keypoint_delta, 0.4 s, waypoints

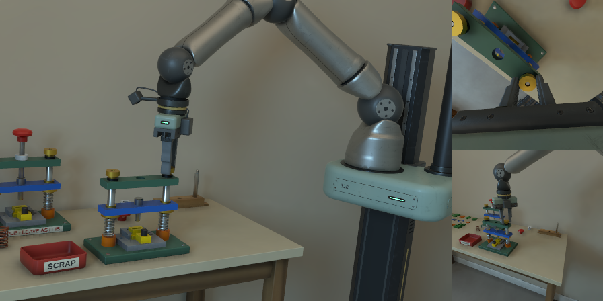R -98 321 1399, 0 100 0, 17 0 99, 29. Base. Camera 1304, 2 19 98, 100 -9 0

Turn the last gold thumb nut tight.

R500500501492500538510500462 B500500500
